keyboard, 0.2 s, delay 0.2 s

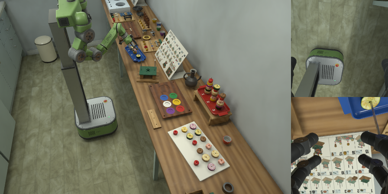R -94 1107 1744, 56 82 8, -12 -1 99, 57, tips 18 -36 146, 18 37 146, -18 36 147, -18 -36 147. L -701 1133 2390, 0 100 0, 93 0 37, 126, tips 18 74 147, 18 -74 147, -18 -74 147, -18 74 147. Base. Camera 2141, 0 71 70, 100 0 0

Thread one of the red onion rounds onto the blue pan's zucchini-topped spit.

R> d38 r26 s28 e5
